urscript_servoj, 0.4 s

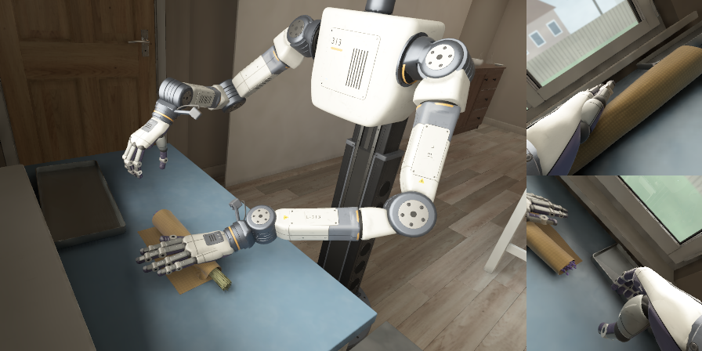R joints 25 40 -28 103 37 -69 18, 571 -248 101, -1 0 -100, 97 24 -1, 62, tips 15 8 124, 21 85 125, 4 85 125, -13 86 121, -28 88 109. L joints 26 19 -57 76 -33 -30 82, 625 35 -19, 47 -21 -86, -85 15 -51, 30, tips 56 -104 75, 27 -144 97, 4 -153 102, -17 -141 102, -39 -123 85. Torso joints 726. Base. Camera 895 590 556, -59 -67 -45, -78 61 11
servoj([0.4321, 0.6939, -0.4912, 1.7944, 0.6387, -1.2087, 0.3065]) # right
rq_move(90) # right
set_thumb([0.015, 0.008, 0.124]) # right
set_index([0.021, 0.085, 0.125]) # right
set_middle([0.004, 0.085, 0.125]) # right
set_ring([-0.013, 0.086, 0.121]) # right
set_little([-0.028, 0.088, 0.109]) # right
servoj([0.4548, 0.3295, -1.0008, 1.3308, -0.5829, -0.5170, 1.4228]) # left
rq_move(176) # left
set_thumb([0.056, -0.104, 0.075]) # left
set_index([0.027, -0.144, 0.097]) # left
set_middle([0.004, -0.153, 0.102]) # left
set_ring([-0.017, -0.141, 0.102]) # left
set_little([-0.039, -0.123, 0.085]) # left
set_torso([0.726])
set_base([0.000, 0.000, 0.0000])

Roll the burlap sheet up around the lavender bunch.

servoj([0.4341, 0.6929, -0.4912, 1.7898, 0.6413, -1.2075, 0.3040]) # right
set_thumb([0.015, 0.009, 0.124]) # right
set_index([0.021, 0.084, 0.125]) # right
set_middle([0.004, 0.084, 0.125]) # right
set_ring([-0.013, 0.085, 0.121]) # right
set_little([-0.027, 0.088, 0.109]) # right
servoj([0.4631, 0.3104, -0.9914, 1.2954, -0.5984, -0.5098, 1.4250]) # left
rq_move(175) # left
set_thumb([0.056, -0.103, 0.075]) # left
set_index([0.026, -0.144, 0.097]) # left
set_middle([0.004, -0.154, 0.102]) # left
set_ring([-0.018, -0.145, 0.098]) # left
set_base([0.000, 0.000, -0.0001])
